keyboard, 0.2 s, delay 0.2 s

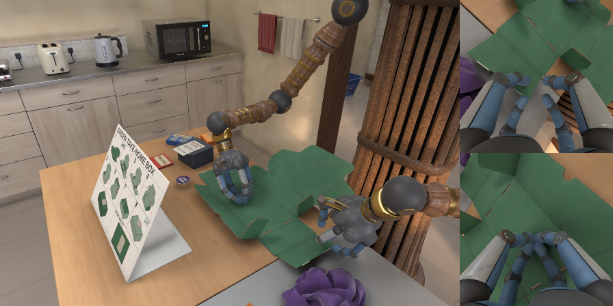R 33 671 837, 29 84 -47, -45 55 70, 2, tips 0 -17 178, 12 -6 177, 1 5 171, -11 -6 177. L 277 631 626, -29 84 45, -46 -54 71, 54, tips 0 31 179, 32 0 179, 0 -42 182, -32 0 179. Base. Camera 1487, -1 50 87, 100 1 0

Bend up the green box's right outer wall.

R> z4 L> a10 r18 w16 i4 j2 x14 middle 0 2 -1
